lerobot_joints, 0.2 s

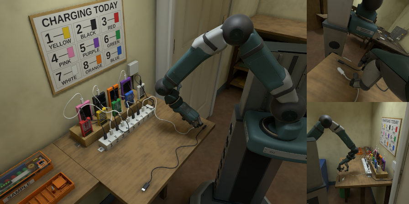R joints 97 36 108 76 -151, -10 -328 51, -28 14 -95, 50 87 -1, 13, tips 17 27 107, 17 67 108, 6 43 74. Torso joints 594. Base. Camera 800 -338 749, -79 -17 -59, -21 98 0
{"j1.pos": 96.9, "j2.pos": 35.8, "j3.pos": 108.4, "j4.pos": 75.8, "j5.pos": -151.1, "grip.pos": 13, "thumb_x.pos": 17.3, "thumb_y.pos": 27.2, "thumb_z.pos": 106.6, "index_x.pos": 17.3, "index_y.pos": 66.8, "index_z.pos": 107.6, "middle_x.pos": 6.4, "middle_y.pos": 43.4, "middle_z.pos": 74.0, "t1.pos": 594.4, "forward.pos": 0.0, "left.pos": 0.0, "turn_left.pos": 0.0}

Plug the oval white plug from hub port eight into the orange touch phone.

{"j1.pos": 100.3, "j2.pos": 37.5, "j3.pos": 109.1, "j4.pos": 73.2, "j5.pos": -152.8, "grip.pos": 13, "thumb_x.pos": 17.3, "thumb_y.pos": 27.3, "thumb_z.pos": 106.6, "index_x.pos": 17.4, "index_y.pos": 66.4, "index_z.pos": 108.2, "middle_x.pos": 6.4, "middle_y.pos": 43.7, "middle_z.pos": 73.3, "t1.pos": 594.4, "forward.pos": -0.1, "left.pos": 0.0, "turn_left.pos": 0.0}
